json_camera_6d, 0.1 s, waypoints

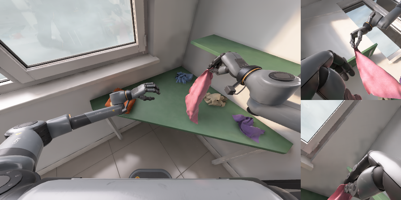R 279 -144 454, -12 -5 99, -12 -99 -6, 0, tips 16 40 124, 24 51 125, 6 51 126, -13 48 121. L 27 -29 594, 86 19 47, -47 62 62, 42, tips 16 -18 123, 26 -76 125, 6 -76 124, -15 -76 121. Base. Head 0 50. Camera 1407, 0 -64 -77
{"right": {"position": [0.279, -0.144, 0.454], "rotation": [-0.986, 0.124, -0.112, -0.118, -0.991, -0.060], "gripper": 0.000, "thumb": [0.016, 0.040, 0.124], "index": [0.024, 0.051, 0.125], "middle": [0.006, 0.051, 0.126], "ring": [-0.013, 0.048, 0.121]}, "left": {"position": [0.027, -0.029, 0.594], "rotation": [0.175, 0.758, -0.628, -0.474, 0.624, 0.621], "gripper": 0.042, "thumb": [0.016, -0.018, 0.123], "index": [0.026, -0.076, 0.125], "middle": [0.006, -0.076, 0.124], "ring": [-0.015, -0.076, 0.121]}, "base": [0.000, 0.000, 0.000], "head": [0.001, 0.881]}

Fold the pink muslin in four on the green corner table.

{"right": {"position": [0.268, -0.171, 0.440], "rotation": [-0.976, 0.165, -0.142, -0.155, -0.985, -0.081], "gripper": 0.000, "thumb": [0.021, 0.070, 0.110], "index": [0.022, 0.034, 0.117], "middle": [0.006, 0.040, 0.120], "ring": [-0.013, 0.049, 0.121]}, "left": {"position": [0.033, -0.027, 0.591], "rotation": [0.166, 0.756, -0.633, -0.444, 0.631, 0.636], "gripper": 0.041, "thumb": [0.017, -0.018, 0.123], "index": [0.027, -0.076, 0.125], "middle": [0.006, -0.076, 0.124], "ring": [-0.016, -0.076, 0.121]}, "base": [0.000, 0.000, 0.000], "head": [0.007, 0.879]}
